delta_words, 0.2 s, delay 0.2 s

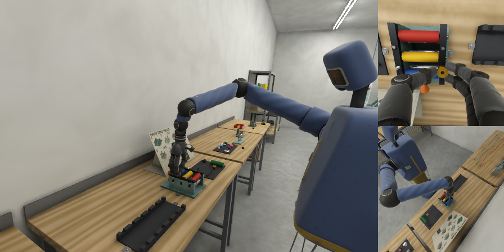R -32 475 988, 0 100 0, -51 0 -86, 15, tips 0 -19 175, 15 19 178, -15 18 177. Base. Camera 1455, 1 21 98, 100 -5 0

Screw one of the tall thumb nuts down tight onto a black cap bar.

R right 3 near 4 cw 47 close 15t500521491i500481493m500484494 B500500500
